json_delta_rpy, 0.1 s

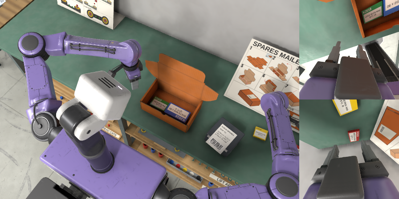R 559 -475 93, -3 -52 -85, 100 -5 0, 70. L 436 175 164, 1 4 -100, -57 -82 -3, 50. Base. Camera -56 -247 1131, 41 28 -87, 52 -85 -3

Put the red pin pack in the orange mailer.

{"right": {"position": {"x": 2.9, "y": -7.5, "z": -1.8}, "rotation": {"roll": -0.5, "pitch": 0.0, "yaw": -0.1}}}
